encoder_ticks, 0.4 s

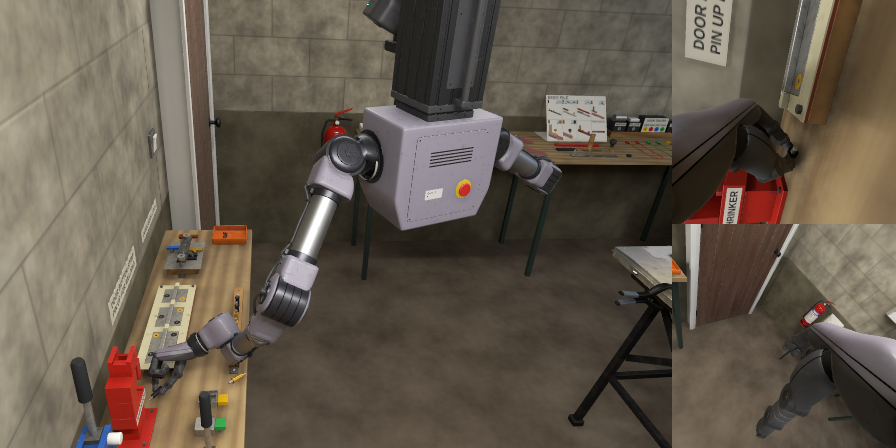R joints 2 62 133 47 -81 37, 454 -396 1216, 0 0 -100, 100 0 0, 96, tips 15 -12 123, 26 105 124, 5 106 125, -16 106 122, -40 102 103. L joints -39 35 75 -39 -54 87, 111 674 866, -37 53 -76, -67 -72 -18, 0, tips 14 -34 124, 21 -55 126, 5 -44 69, -11 -40 61, -27 -38 56. Torso joints 792. Base. Camera -965 788 1892, 77 -43 -46, -46 -88 5
2066,2752,3559,2580,1132,2473,96,15,-12,123,26,105,124,5,106,125,-16,106,122,-40,102,103,1604,2450,2905,1604,1429,3036,0,14,-34,124,21,-55,126,5,-44,69,-11,-40,61,-27,-38,56,792,0,0,2048

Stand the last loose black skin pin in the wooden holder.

2066,2752,3559,2580,1132,2474,96,15,-12,123,26,105,124,5,106,125,-16,106,122,-40,102,103,1565,2480,2963,1642,1398,3030,0,15,-42,122,20,-47,123,5,-44,65,-11,-41,57,-27,-39,53,792,0,0,2048
